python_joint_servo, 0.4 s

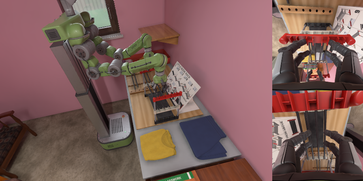R joints 21 5 80 21 129 136 -72, 539 -375 292, 0 0 -100, -100 0 0, 33, tips 19 -24 146, 18 25 146, -18 25 147, -18 -25 147. L joints -25 26 28 71 130 153 -31, 546 -87 315, 4 -28 -96, 100 2 3, 58, tips 18 36 146, 18 -37 147, -18 -30 146, -18 30 146. Torso joints 829. Base. Camera 323 -1078 952, 4 75 -66, 98 -17 -13
right.servo_j([0.370, 0.093, 1.401, 0.373, 2.254, 2.373, -1.256])
right.gripper.move(0.033)
right.move_thumb(0.019, -0.024, 0.146)
right.move_index(0.018, 0.025, 0.146)
right.move_middle(-0.018, 0.025, 0.147)
right.move_ring(-0.018, -0.025, 0.147)
left.servo_j([-0.441, 0.447, 0.493, 1.237, 2.272, 2.677, -0.541])
left.gripper.move(0.058)
left.move_thumb(0.018, 0.036, 0.146)
left.move_index(0.018, -0.037, 0.147)
left.move_middle(-0.018, -0.030, 0.146)
left.move_ring(-0.018, 0.030, 0.146)
torso.move(0.829)
base.move(0.000, 0.000, 0.000)

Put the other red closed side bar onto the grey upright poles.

right.servo_j([0.370, 0.092, 1.403, 0.374, 2.253, 2.374, -1.256])
right.move_thumb(0.019, -0.025, 0.146)
left.servo_j([-0.511, 0.592, 0.500, 1.116, 2.224, 2.721, -0.509])
left.gripper.move(0.042)
left.move_thumb(0.018, 0.027, 0.146)
left.move_index(0.018, -0.025, 0.145)
left.move_middle(-0.018, -0.024, 0.145)
left.move_ring(-0.018, 0.024, 0.145)
